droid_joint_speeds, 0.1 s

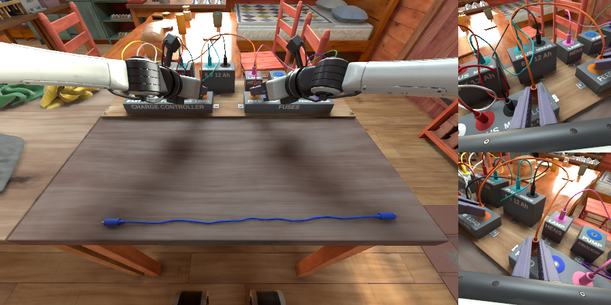R joints 104 37 -115 93 -129 25 58, 686 -89 76, 74 43 -52, 50 -87 0, 13. L joints 110 32 -122 95 -137 34 80, 686 93 76, 79 -29 -54, -34 -94 0, 13. Torso joints 212. Base. Head 0 49. Camera 146 0 379, 66 0 -75, 0 -100 0

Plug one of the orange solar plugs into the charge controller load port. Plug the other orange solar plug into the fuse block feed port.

[0.05, -0.10, -0.20, -0.10, 0.15, -0.10, -0.05, 1.00, -0.08, -0.05, -0.04, -0.11, 0.09, -0.07, -0.07, 1.00, 0.000, 0.000, 0.000, 0.00, 0.00, 0.00]
